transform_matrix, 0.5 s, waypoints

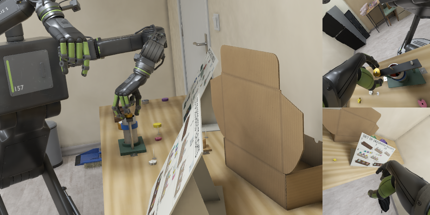R 583 -58 351, -1 -11 -99, 97 22 -3, 39, tips 15 10 125, 15 83 125, 6 44 74, -10 41 66, -22 39 59. L 409 204 139, 0 1 -100, 25 97 1, 37, tips 15 -21 124, 23 -73 126, 6 -74 125, -10 -40 62, -21 -39 56. Base. Camera 1622 -568 525, -77 58 -25, 62 78 -10
right matrix: -0.223 0.975 -0.007 0.583 0.969 0.221 -0.106 -0.058 -0.102 -0.031 -0.994 0.351; gripper: 0.039; thumb: 0.015 0.010 0.125; index: 0.015 0.083 0.125; middle: 0.006 0.044 0.074; ring: -0.010 0.041 0.066; little: -0.022 0.039 0.059
left matrix: -0.968 0.249 0.005 0.409 0.249 0.968 0.010 0.204 -0.002 0.011 -1.000 0.139; gripper: 0.037; thumb: 0.015 -0.021 0.124; index: 0.023 -0.073 0.126; middle: 0.006 -0.074 0.125; ring: -0.010 -0.040 0.062; little: -0.021 -0.039 0.056
base: 0.000 0.000 0.000

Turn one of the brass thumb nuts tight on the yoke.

right matrix: -0.222 0.975 -0.005 0.583 0.970 0.221 -0.104 -0.059 -0.100 -0.028 -0.995 0.351; index: 0.015 0.084 0.125; little: -0.021 0.039 0.059
left matrix: -0.787 -0.617 0.006 0.408 -0.617 0.787 -0.004 0.203 -0.002 -0.007 -1.000 0.141; middle: 0.006 -0.072 0.126; ring: -0.010 -0.040 0.065; little: -0.022 -0.040 0.059
base: 0.000 0.000 0.001
